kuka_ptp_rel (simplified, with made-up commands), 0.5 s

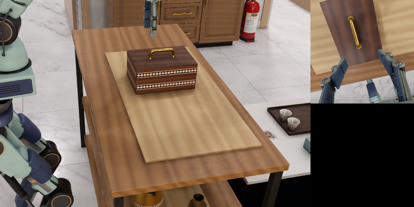R joints 14 31 25 83 -13 69 19, 570 26 265, 0 0 -100, -12 -99 0, 80. Torso joints 350. Base. Camera -19 -1404 897, 34 77 -54, 93 -38 4

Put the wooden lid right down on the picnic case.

END
